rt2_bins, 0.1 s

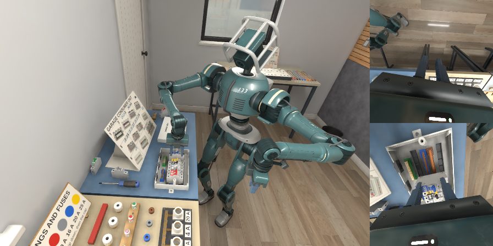R 464 -26 100, 0 0 -100, -77 64 0, 44. L 395 381 197, 0 1 -100, 77 64 0, 22. Base. Camera 949 566 847, -54 -61 -58, -77 63 6

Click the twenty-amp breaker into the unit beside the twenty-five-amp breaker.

0 130 130 124 129 127 127 176 128 128 128 128 128 128 204 128 128 128
